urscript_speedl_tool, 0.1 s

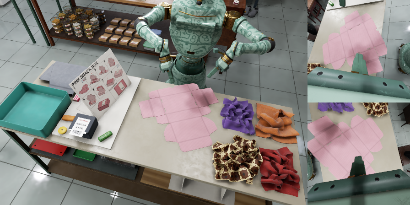R 105 920 888, 31 84 -45, -25 -39 -89, 0. L 329 927 935, -60 78 -19, 25 41 88, 0. Base. Camera 1927, 0 78 62, 100 0 0

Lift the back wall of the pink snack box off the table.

speedl(in_tool([-0.051, -0.041, 0.104, 0.04, -0.01, 0.01]), a=5) # right
rq_move(255) # right
speedl(in_tool([-0.057, 0.042, 0.098, 0.00, 0.00, 0.00]), a=5) # left
rq_move(255) # left
set_base([0.000, 0.000, 0.00])
